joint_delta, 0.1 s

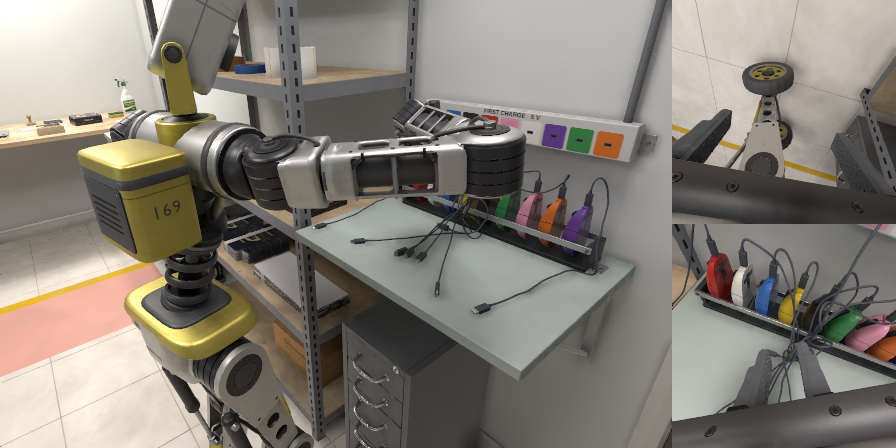R joints 104 66 -100 121 -125 65 40, 522 -267 1109, 73 -1 -68, 27 -91 30, 29. L joints 23 41 -109 46 -43 27 -133, 145 336 523, -23 -31 -92, 96 -24 -16, 110. Torso joints 467. Base. Camera -333 -665 1408, 68 59 -43, 64 -77 -3

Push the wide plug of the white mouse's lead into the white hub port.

R517382450441520589389500 L498498502496501501498500 B500500500
